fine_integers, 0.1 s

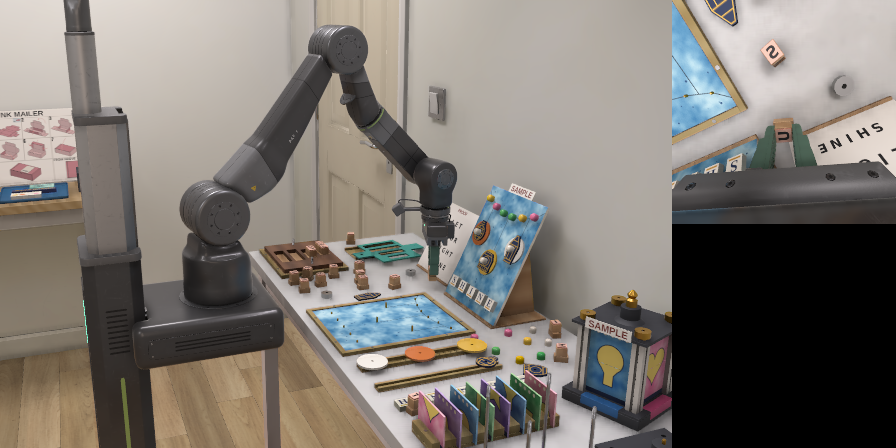R 580 13 50, 0 0 -100, 35 94 0, 19. Base. Camera -217 -1478 653, 33 90 -28, 94 -35 -1
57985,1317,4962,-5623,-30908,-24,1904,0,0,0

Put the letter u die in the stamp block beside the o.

57342,2136,7896,-4675,-31056,-22,5,6,2,1
